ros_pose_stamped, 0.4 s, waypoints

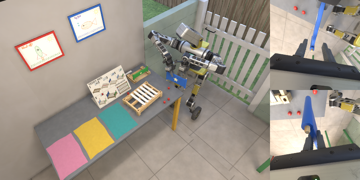R 371 -35 264, 0 34 -94, -100 0 0, 12. L 369 72 332, 0 0 -100, -100 0 0, 45. Base. Camera 1588 633 1606, -47 -47 -75, -64 76 -7
right_pose: {position: {x: 0.3713, y: -0.0350, z: 0.2641}, orientation: {x: -0.696, y: 0.697, z: 0.124, w: 0.122}}
right_gripper: {position: 0.0116}
left_pose: {position: {x: 0.3693, y: 0.0719, z: 0.3321}, orientation: {x: 0.708, y: -0.706, z: 0.001, w: 0.000}}
left_gripper: {position: 0.0451}
base: {forward: 0.0000, left: 0.0000, turn_left: 0.000}

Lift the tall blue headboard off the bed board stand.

right_pose: {position: {x: 0.3714, y: -0.0352, z: 0.2646}, orientation: {x: -0.696, y: 0.697, z: 0.125, w: 0.123}}
right_gripper: {position: 0.0003}
left_pose: {position: {x: 0.3711, y: 0.0671, z: 0.2539}, orientation: {x: 0.708, y: -0.706, z: 0.001, w: 0.000}}
